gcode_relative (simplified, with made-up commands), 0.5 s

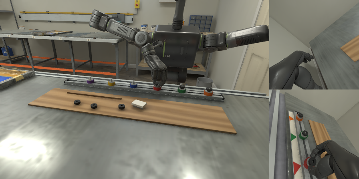R 472 -75 47, 0 1 -100, 65 76 0, 23, tips 15 26 124, 23 65 126, 6 63 125, -10 41 66, -21 39 59. L 504 383 333, 0 0 -100, -100 0 0, 96, tips 15 12 123, 21 -106 124, 4 -106 125, -13 -107 122, -28 -104 102. Base. Camera 1186 -51 337, -89 -17 -42, -20 98 2

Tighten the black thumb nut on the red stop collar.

T1 G91 G1 X-0.2 Y-0.1 Z-0.8 A-0.4 B0.2 C-41.6 S4.4
T1 M100 (thumb) 1.6 12.9 -3.1
T1 M100 (index) -0.3 -8.6 -1.8
T1 M100 (middle) 0.6 0.0 -1.8
T1 M100 (ring) 0.0 0.0 -4.2
T1 M100 (little) 0.4 0.7 -2.5
